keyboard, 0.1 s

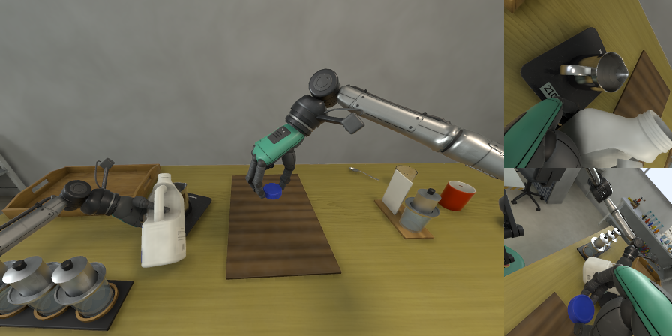R 43 265 342, 0 100 3, -94 1 -34, 32, tips 14 22 124, 24 71 126, 6 67 126, -10 43 56, -22 42 51. L -248 419 430, 98 18 2, 17 -84 -52, 61, tips 5 -5 123, 21 -80 126, 4 -83 126, -12 -87 121, -27 -89 108. Base. Head 0 24. Camera 703, 0 53 85, 100 0 0

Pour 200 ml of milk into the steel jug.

R> x15 L> x15
